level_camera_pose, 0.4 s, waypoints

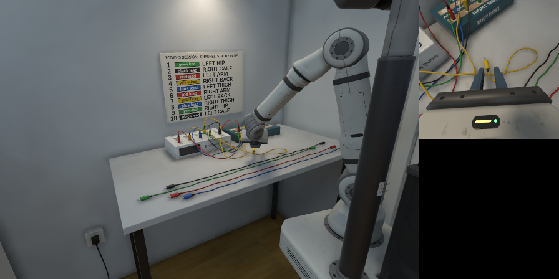R 202 374 987, 18 66 73, 97 1 -25, 23. Base. Camera 427, -1 32 95, 100 4 0
R551593497518566573597501475023 B500500500

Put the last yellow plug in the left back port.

R550603506507564576600500492023
